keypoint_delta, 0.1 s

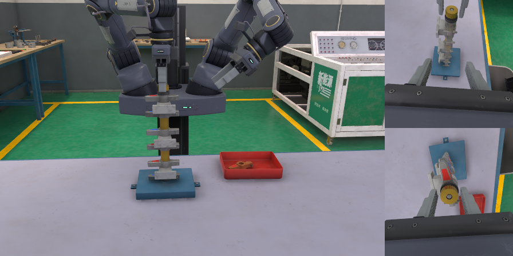R -85 215 983, 0 100 0, -2 0 100, 42. L 76 204 997, -76 64 -6, -8 0 100, 62. Base. Camera 548, 0 33 94, 100 0 0

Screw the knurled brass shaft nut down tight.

R500500500528500507471499492 L500500500 B500500500
